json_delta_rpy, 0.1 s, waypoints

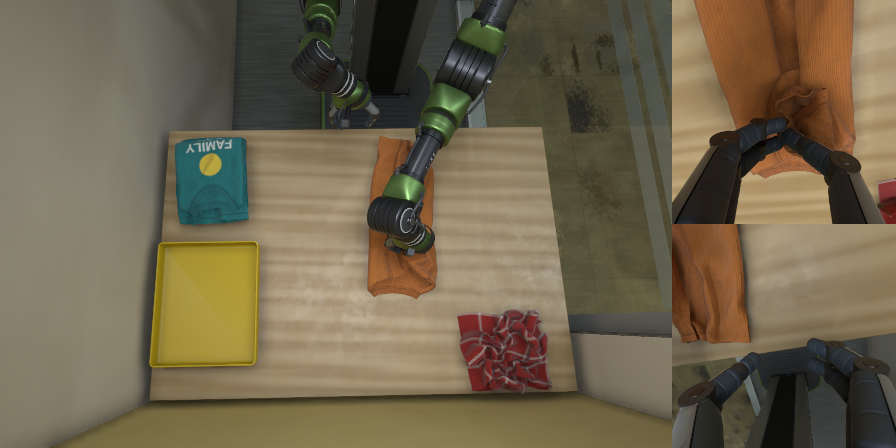R 362 -140 91, 8 11 -99, -11 -99 -12, 50, tips 0 -34 146, 12 33 147, -12 33 147. L 682 -28 61, 0 -5 -100, 30 95 -5, 0, tips 0 5 142, 12 -7 144, -12 -7 144. Base. Camera 859 -205 1093, -22 1 -97, 1 100 1

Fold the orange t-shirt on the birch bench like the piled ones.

{"right": {"position": {"x": -3.3, "y": -11.8, "z": 0.8}, "rotation": {"roll": 0.2, "pitch": -1.5, "yaw": -0.1}, "thumb": {"thumb_x": 0.0, "thumb_y": -0.2, "thumb_z": 0.0}, "index": {"index_x": 0.0, "index_y": -0.1, "index_z": 0.0}, "middle": {"middle_x": 0.0, "middle_y": 0.6, "middle_z": 0.0}}, "left": {"position": {"x": -0.1, "y": -7.3, "z": -12.9}, "rotation": {"roll": 2.3, "pitch": 0.1, "yaw": -1.0}, "thumb": {"thumb_x": 0.0, "thumb_y": -15.7, "thumb_z": -8.9}, "index": {"index_x": 0.0, "index_y": 12.5, "index_z": -5.9}, "middle": {"middle_x": 0.0, "middle_y": 12.5, "middle_z": -6.0}}, "base": {"forward": 0.1, "left": -0.6, "turn_left": 0.0}}
